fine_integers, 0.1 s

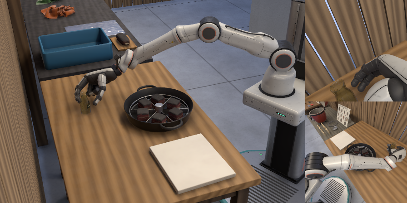R 756 -592 55, 74 34 -58, 42 -91 -1, 67, tips 22 22 177, 34 110 178, 9 110 179, -15 60 84, -31 57 77. Camera 1654 835 1042, -58 -63 -52, -72 69 -2
75557,-59179,5479,-25677,-5608,-13188,6672,2156,2194,17687,3395,10986,17821,913,11006,17859,-1465,5982,8353,-3116,5688,7674

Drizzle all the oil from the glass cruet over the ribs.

72838,-60357,7216,-25683,-5627,-13126,7190,2160,1907,17681,3394,11279,17816,910,11305,17853,-1466,5798,9120,-3025,5566,8280
